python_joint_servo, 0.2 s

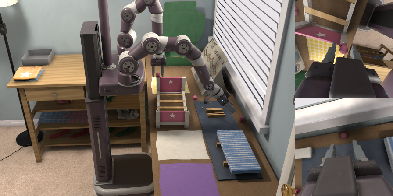R joints 2 49 34 71 1 -17 -1, 644 -210 859, 68 -3 -74, -4 -100 0, 55. L joints -17 9 31 138 3 3 -76, 250 131 930, -1 0 -100, -100 0 1, 48. Torso joints 743. Base. Camera 50 -1794 1876, 6 86 -50, 100 -8 -2
right.servo_j([0.035, 0.863, 0.591, 1.237, 0.014, -0.294, -0.011])
right.gripper.move(0.055)
left.servo_j([-0.296, 0.155, 0.535, 2.411, 0.052, 0.044, -1.323])
left.gripper.move(0.048)
torso.move(0.743)
base.move(0.000, 0.000, 0.000)

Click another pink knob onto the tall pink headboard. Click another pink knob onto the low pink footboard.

right.servo_j([0.034, 0.881, 0.591, 1.225, 0.014, -0.300, -0.011])
left.servo_j([-0.296, 0.157, 0.530, 2.411, 0.046, 0.047, -1.317])
torso.move(0.749)
